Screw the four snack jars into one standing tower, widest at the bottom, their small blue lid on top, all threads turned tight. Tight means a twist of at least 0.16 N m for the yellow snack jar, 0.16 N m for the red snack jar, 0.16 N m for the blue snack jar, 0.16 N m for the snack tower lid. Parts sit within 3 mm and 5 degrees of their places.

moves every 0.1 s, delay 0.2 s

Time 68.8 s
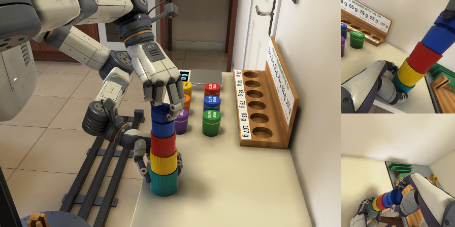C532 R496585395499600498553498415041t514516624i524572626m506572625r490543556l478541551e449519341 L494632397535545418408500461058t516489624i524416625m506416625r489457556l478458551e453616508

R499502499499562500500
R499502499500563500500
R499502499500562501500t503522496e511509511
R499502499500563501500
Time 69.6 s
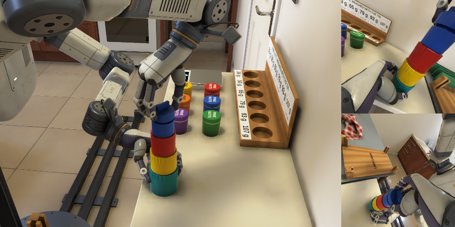C532 R495585395497600502411498455041t515516624i524572626m506572625r490543556l478541551e459519358 L494632397535546418408500461058t516489624i524416625m506416625r489457556l478458551e453615508

R500501500501563500500e486518455
R500502500501563500500e480524447
R500501500501563500500e473523446
R500501501501563500500e467522448
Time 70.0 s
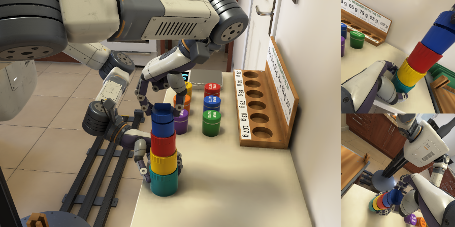C532 R495585395500600502406499535041t515516624i524572626m506572625r490543556l478541551e455523347 L494632397535546418408500461058t516490624i524416625m506416625r489457556l478458551e453615508

R500501501501563500500
R500501500501560500500e460513459
R500501501501549500500
R501501501502536500500e476509479
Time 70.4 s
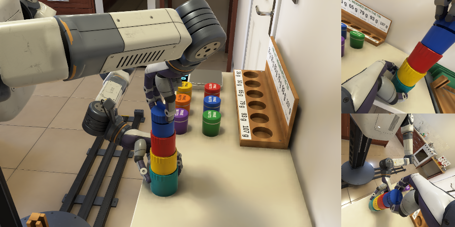C532 R495585395502600501463500593041t515516624i524572626m506572625r490543556l478541551e444530328 L494632397535546418408500461058t516489624i524416625m506416625r489457556l478458551e453616508

R501501501501520500500
hold
hold
hold
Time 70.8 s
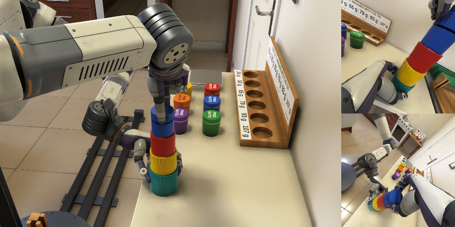C532 R495585396503600502503498600041t515516624i524572626m506572625r490543556l478541551e434533319 L494632397535546418408500461058t516490624i524416625m506416625r489457556l478458551e454616508

Rt502511498i499495499m500494498
R500500499t500501500i500499500m500499500
Rt500498500i500502500m500502500
R500499500500499500500t500496500i500504500m500504500
R500499500500490500500t500491500i500513500m500512500r500499502l500499501
R501499500500478500500t500493500m500512500r500500504l501497503
